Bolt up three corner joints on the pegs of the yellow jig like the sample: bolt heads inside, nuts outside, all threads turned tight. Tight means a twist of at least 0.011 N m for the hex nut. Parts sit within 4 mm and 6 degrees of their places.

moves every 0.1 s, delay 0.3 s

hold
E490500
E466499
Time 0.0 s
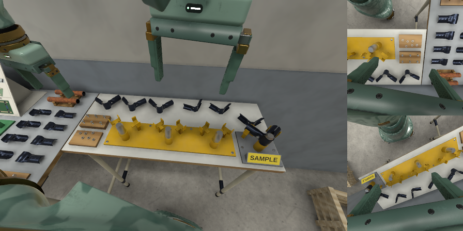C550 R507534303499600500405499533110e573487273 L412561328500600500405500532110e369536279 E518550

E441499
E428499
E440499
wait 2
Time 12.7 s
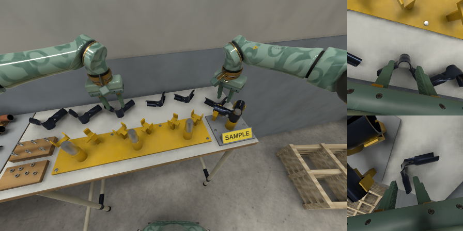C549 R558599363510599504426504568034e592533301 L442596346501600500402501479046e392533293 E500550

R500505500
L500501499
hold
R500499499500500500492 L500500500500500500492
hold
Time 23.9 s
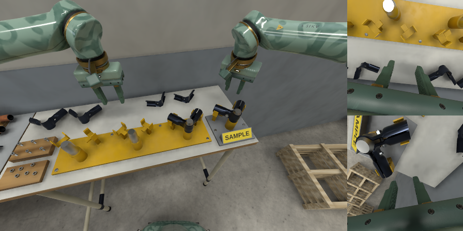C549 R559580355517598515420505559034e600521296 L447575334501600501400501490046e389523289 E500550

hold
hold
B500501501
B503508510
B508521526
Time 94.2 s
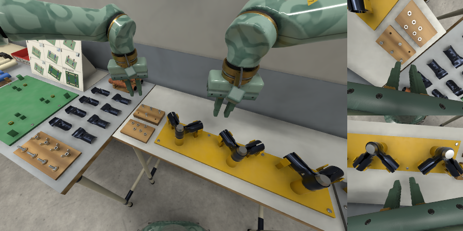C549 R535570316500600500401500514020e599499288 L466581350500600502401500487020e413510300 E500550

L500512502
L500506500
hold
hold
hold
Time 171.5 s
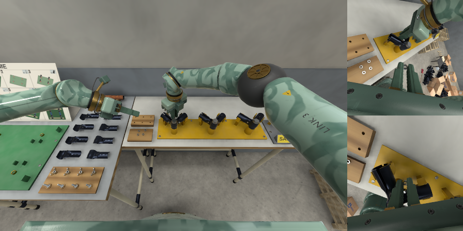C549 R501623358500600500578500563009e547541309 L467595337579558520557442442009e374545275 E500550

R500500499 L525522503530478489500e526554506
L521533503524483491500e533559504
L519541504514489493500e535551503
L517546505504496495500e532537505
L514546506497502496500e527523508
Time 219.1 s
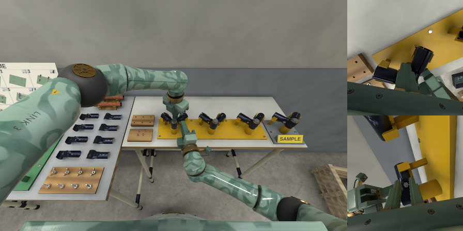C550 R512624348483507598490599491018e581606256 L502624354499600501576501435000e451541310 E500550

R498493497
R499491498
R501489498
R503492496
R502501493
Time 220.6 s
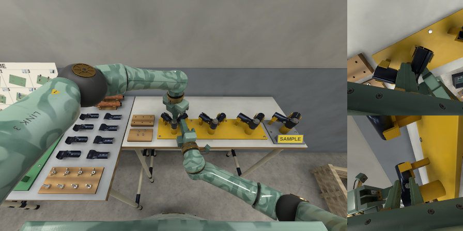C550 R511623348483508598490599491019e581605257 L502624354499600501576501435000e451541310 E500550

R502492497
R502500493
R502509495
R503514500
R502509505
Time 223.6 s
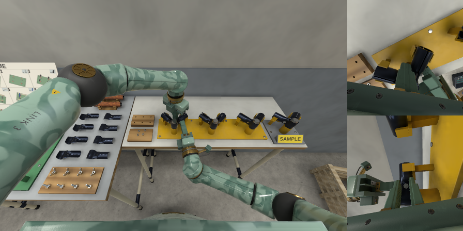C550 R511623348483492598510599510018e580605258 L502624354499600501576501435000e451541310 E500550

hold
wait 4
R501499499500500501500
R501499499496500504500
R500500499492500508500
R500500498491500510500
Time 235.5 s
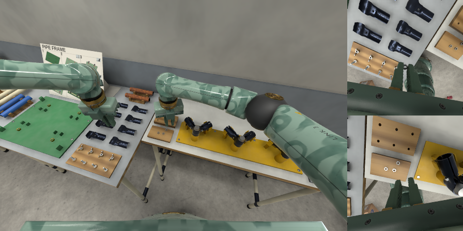C549 R495620343501600499598499518015e556560306 L437604330501600500600499497009e384521287 E500550

R499506500
hold
hold
hold
R501504504
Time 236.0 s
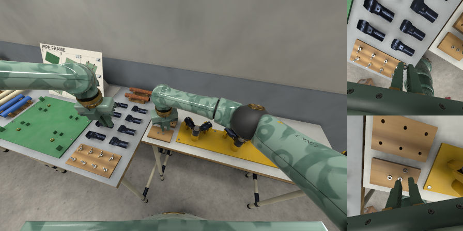C549 R491631344500600500598500518015e550565304 L435604329500600500600500499009e383520287 E500550

R501509508
R500512509
R500513509
R500510505
R500507501
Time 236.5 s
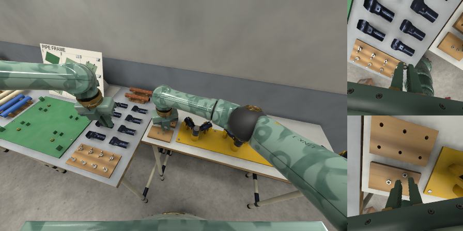C549 R491634346500600500598500518015e548566303 L435604329500600500600500499009e383520287 E500550

hold
hold
hold
R500499500500500500485
hold
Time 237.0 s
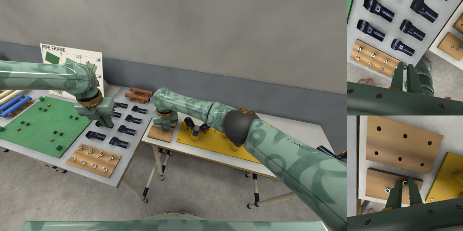C549 R491638348500600500598500518015e545567302 L435604329500600500600500499009e383520287 E500550

hold
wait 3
R501497500
R501493500
R500484500 L501499500
R500474499 L502499501
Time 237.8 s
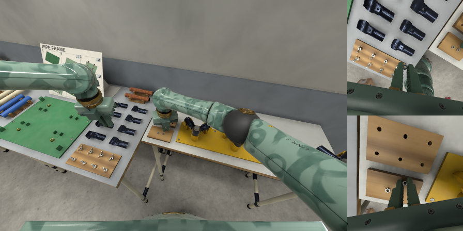C549 R491638348500600500598500518009e544567302 L435604329500600500600500499009e383520287 E500550

R500462499 L509499505
R501455500 L516500508
R503451501500499500500 L524500512
R506453503500496500500 L528499514
R515465507499489500500 L524499512
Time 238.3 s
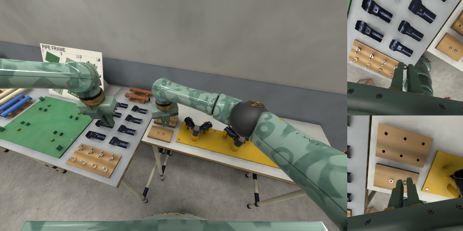C549 R491624348500600500598500518009e549563304 L438604331500600500600500499009e385520288 E500550

R525478511499482499500 L517499508
R532492515500475499500 L508500504
R535501517500473500500
R529505513500478500500e517502499
R519504508500485500500
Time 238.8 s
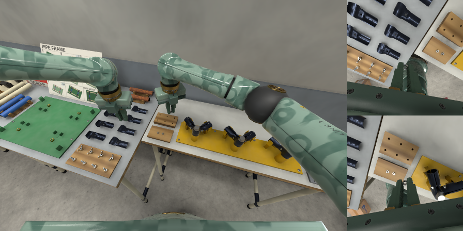C549 R499606352500600500593500538009e556554308 L449604337500600500600500499009e395520296 E500550

R510501504500492500500 L500499499
hold
R500500500
hold
hold
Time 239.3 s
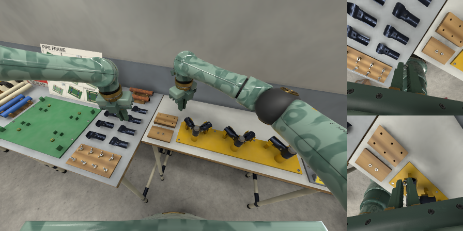C549 R510608357500600500577501564009e563555308 L449604337500600500600500499009e395521297 E500550

R500499499 B498494494
B495485484
L503499499 B491475474
B488466465
B485459458
B483456454
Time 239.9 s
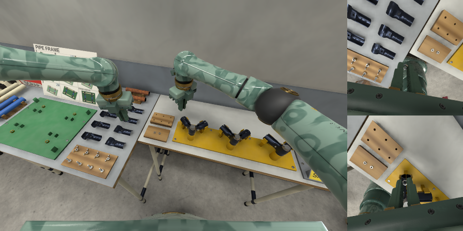C549 R511608357500600500577500564009e562555309 L450604337501600500600499499009e395521296 E500550

B483455452
B484457455
B486462460
B489469467
B492477476
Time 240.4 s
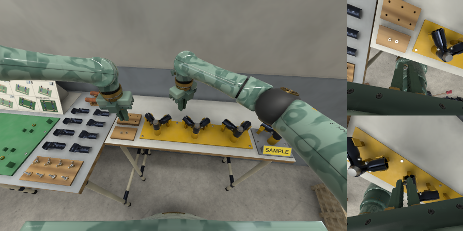C549 R510608357499600500577501563009e559555310 L449604337500600500600500499009e391521296 E500550

B495487487
R498500500500500499500
hold
hold
hold
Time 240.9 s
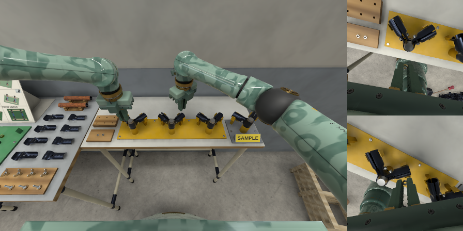C549 R510608357499600500577501563009e562555308 L449604337500600500600500499009e394521297 E500550

hold
hold
hold
hold
hold
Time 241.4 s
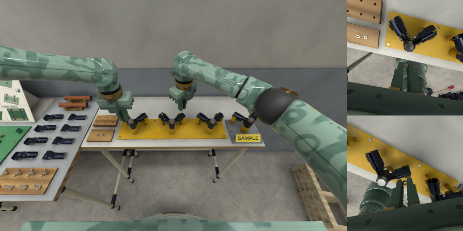C549 R510608357500600500577500563009e563555308 L449604337500600500600500499009e395521297 E500550

hold
R491505501 L502498504507504502500
R482512502 L504497510516509505500
R477519503 L508496516525511505500
R477524503501499500500 L513494520533512501500
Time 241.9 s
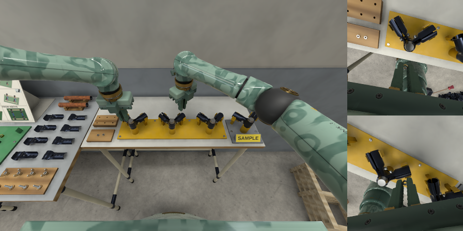C549 R510608357500600500577500563009e563555308 L449604337500600502600500499009e395521297 E500550

R484525501 L517493520538510494500
R493523499 L521492518539507486500
R498515498 L523492514537506482500e473555482
R499508497 L522492510535506481500e476568477
R498503496 L518493507535506480500
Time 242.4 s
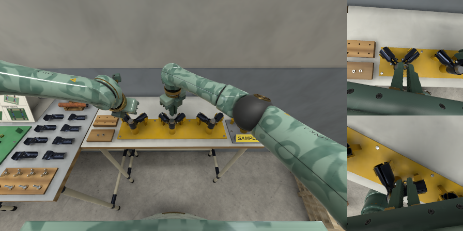C549 R500620359500600500577500564009e550559306 L456602347505584554598506482009e393523295 E500550

R498501496 L518494502534507480500
L519495497532509482500
R500499499 L520498492530513483500e502538485
L520501487525517483500e504529489
L520506482512520482500e503517494
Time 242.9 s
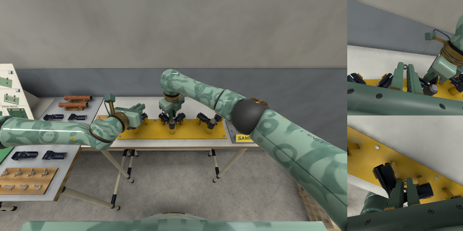C549 R499624357500600500577500564009e549561305 L468598351535530589594486468009e383552285 E500550

L518509481497521482500
L517512481481521484500
L516518481473518488500
L515527488477511491500
L513536496487503494500
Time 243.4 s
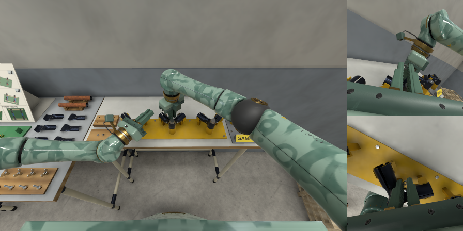C549 R499623357500600500577500564009e549561305 L478600343566494575569465437009e384564280 E500550

L512541504497497495500
L509539509503493496500e529533504
L506528508504495498500
L503516504
L501507501
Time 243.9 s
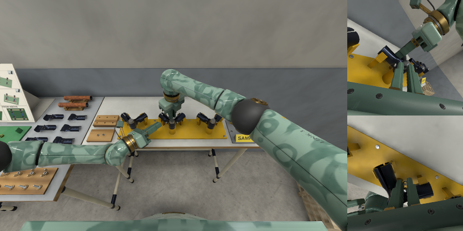C549 R499623357500600500577500564009e549561305 L486617340574502568555440442009e389570282 E500550

L500502500500499500500
L500499500
hold
hold
hold
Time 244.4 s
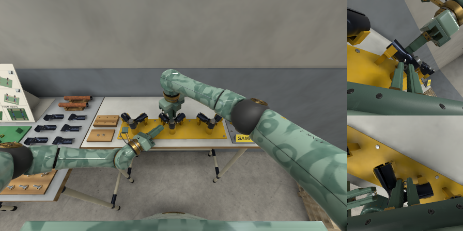C549 R499624357500600500577500564009e549561305 L487624342571500570557441442009e396577283 E500550

R499500499
R498500497
R497500496
R497499496
R496499496
hold
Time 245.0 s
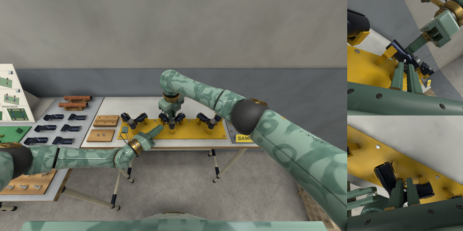C549 R499624357501600500577499564009e549562305 L487624342571500570557441443009e396577282 E500550

hold
L502500501
R496499496 L504500504
L506499506
L506499507
L504499505
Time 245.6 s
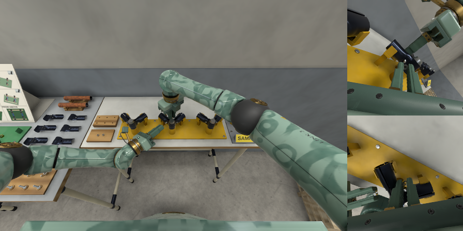C549 R498624356501600501577499564009e549562305 L487624343571500571557441443009e396577283 E500550

L502499502
L501499500
hold
hold
hold
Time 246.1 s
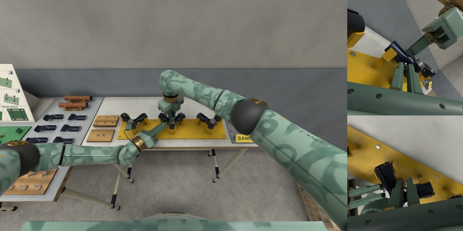C549 R498624356501600501577499564009e549562305 L490624346571500570557441442009e399578284 E500550

hold
L499499498
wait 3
L501499500
L502499501
L503499501
L502499501
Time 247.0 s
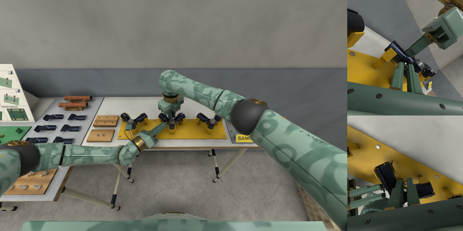C549 R498624356501600501577499564009e549562305 L490624346571500570557441443009e399578284 E500550

L501500500
L501500500
hold
hold
hold
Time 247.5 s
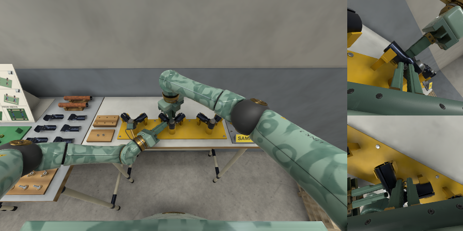C549 R499624356501600501577498564009e549562305 L491624347571499571557441442009e400578285 E500550

L501499500508500509500
R496499496 L501499499523500524500
L501499499534500535500
L501499499537501538500
L501499499538501539500
L502499499538501539500
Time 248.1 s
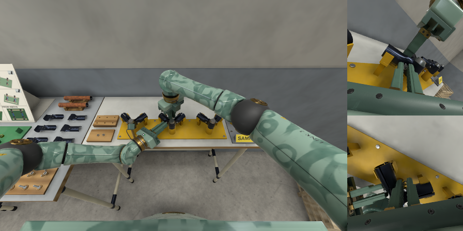C549 R499624356501600501577498564009e549562305 L491624347571500571567469433009e400578285 E500550

L502499499538501538500
L501499499538501538500
L501499499530501530500
L501499498515500515500
L501499498504500504500
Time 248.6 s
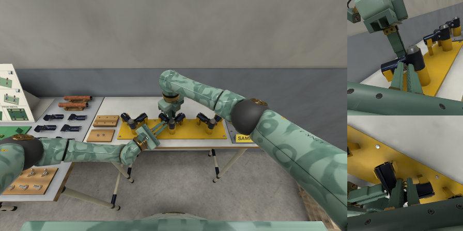C549 R499624356501600501577498564009e549562305 L491624347571500571554564445009e401576287 E500550

hold
hold
L500499498
L499499496
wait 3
L499499498500500500500
hold
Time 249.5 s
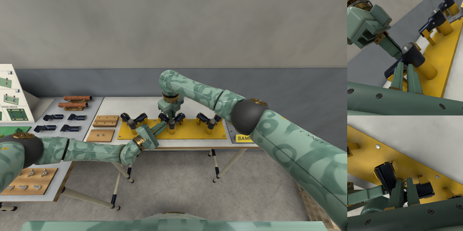C550 R498624356501600501577499564009e549562305 L491624347570500571540583460009e401575288 E500550

hold
hold
L499499499
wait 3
L499499499500500500510
L499499499500500500509
hold
L500499498
hold
L498498495500500498500
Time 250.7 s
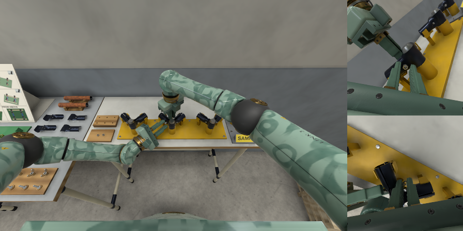C549 R498624356501600501577499564009e549562305 L490624347571501571539583460019e401575288 E500550

L496497493497500494500
L496496494490498482500
L496495496484496468500
L497495497479494459500
L498495497475494453500e510525483
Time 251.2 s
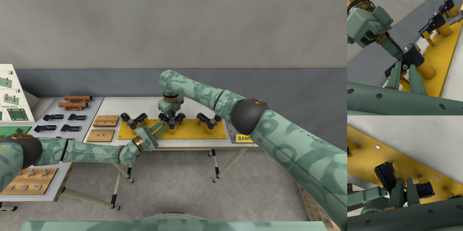C549 R498624356501600501577499564009e549562305 L490624345571499571543580458018e400575287 E500550

L497495498474494451500e512524483
L496496499475494452500e511523482
L497498498474493451500e511522481
L497499498474493451500
L497499498474494452500
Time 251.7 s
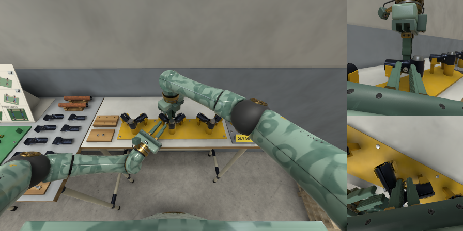C550 R498624356501600501577499564009e549562305 L488621345555482581583509445018e404587279 E500550

L497499498474494452500
L498500498475493452500
L498502498476493453500e507512483
L500503498478495459500
L502504500483496468500
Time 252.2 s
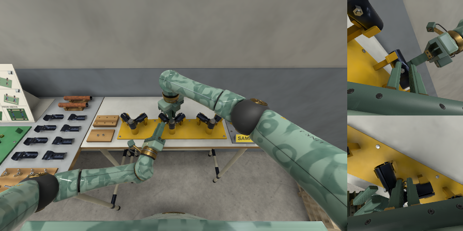C549 R498624356501600501577499564009e549562305 L487621344529489595552419474018e409597268 E500550

L503506502491498483500
L503506502497499494500
L502503501
hold
hold
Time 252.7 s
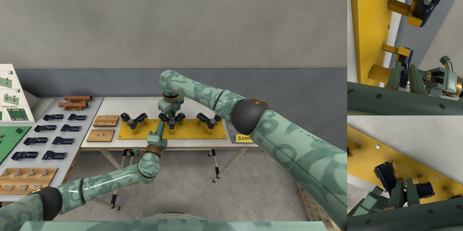C549 R498624356501600501577499564009e549562305 L487623345519508598491401509018e412602262 E500550

L499499499500500500482
L498498500
L497497500
L497496501
L499496502
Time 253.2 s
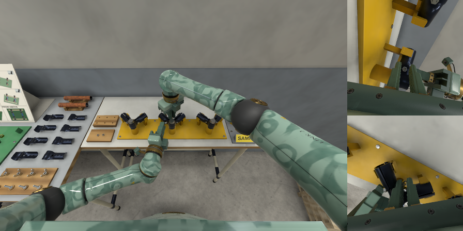C549 R498624356501600501577499564009e549562305 L488624345519508598490401510011e413602262 E500550

L501497502
L502498502
hold
hold
hold
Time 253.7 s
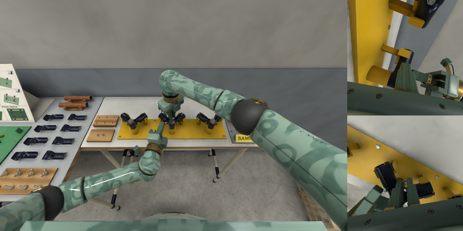C549 R498624356501600501577499564009e549562305 L487623347519508598490401510000e413602263 E500550

hold
L502500498
L504502496
L504505497
L501509500
L498507503
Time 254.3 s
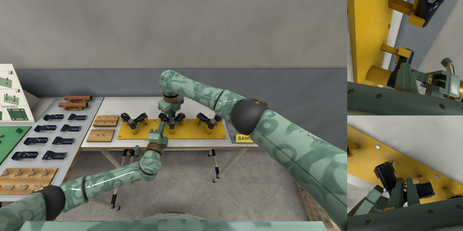C549 R499624356501600501577498564009e549562305 L488623347518508598490401510000e413602263 E500550

L495499505
L496491505
L500487501
L504490497
L506500494
